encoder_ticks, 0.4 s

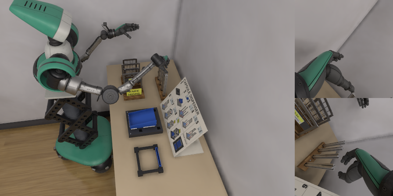R joints 66 15 -28 66 63 -78 -75, 666 -86 281, 52 1 -85, 0 100 2, 30, tips 15 24 124, 24 69 125, 6 69 125, -10 40 66, -21 39 60. L joints -1 6 14 138 21 -38 66, 499 252 374, 80 -59 -5, -58 -76 -29, 96, tips 15 12 123, 21 -106 124, 4 -106 125, -13 -107 122, -28 -104 102. Torso joints 317. Base. Camera 332 -1114 1209, 14 65 -75, 98 -18 3
2801,2221,1727,2804,2760,1157,1193,30,15,24,124,24,69,125,6,69,125,-10,40,66,-21,39,60,2037,2111,2204,3621,2293,1616,2796,96,15,12,123,21,-106,124,4,-106,125,-13,-107,122,-28,-104,102,317,0,0,2048

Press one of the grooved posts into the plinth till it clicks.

2780,2219,1724,2794,2759,1181,1166,30,15,24,124,24,69,125,6,69,125,-10,40,66,-21,39,60,2036,2112,2204,3621,2294,1616,2797,96,15,12,123,21,-106,124,4,-106,125,-13,-107,122,-28,-104,102,317,0,0,2048
